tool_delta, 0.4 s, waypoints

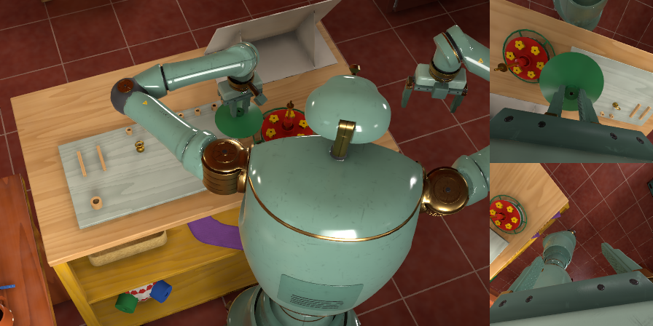R 484 1223 970, 1 100 0, 99 -1 -12, 110. L 14 1377 1063, -1 100 0, -91 -1 -42, 25. Camera 2393, 2 84 54, 100 -2 0

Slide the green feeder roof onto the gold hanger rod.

R500500500500500500500 L494360510501500500475
